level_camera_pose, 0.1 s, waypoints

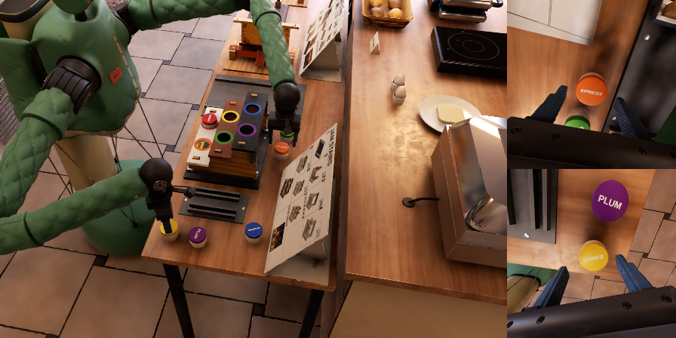R -241 1064 734, 0 100 1, 22 1 -98, 75. L 127 1075 1085, 0 100 0, -99 0 17, 75. Base. Camera 1150, 2 75 66, 100 -2 0
R440766433500600501522501402075 L532769521500600500401500517075 B500500500

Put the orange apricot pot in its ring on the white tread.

R440769433500600500522500402075
